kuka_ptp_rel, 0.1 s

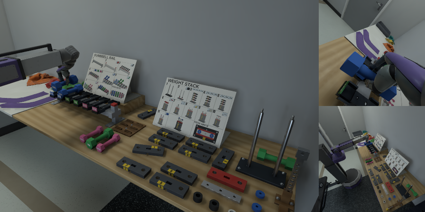R joints 0 94 196 37 -87 -88, 735 113 203, 8 0 -100, 7 100 1, 21, tips 15 28 122, 24 64 123, 7 64 123, -8 28 65, -17 31 57. Torso joints 621. Base. Camera -129 -1003 630, 81 41 -41, 46 -89 2

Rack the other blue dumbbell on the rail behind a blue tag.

PTP_REL {A1 -1.83, A2 -0.24, A3 18.3, A4 -0.22, A5 0.74, A6 2.22}
GRIP(5.8)
SET_ring({ring_x 0.1, ring_y 0.9, ring_z -0.6})
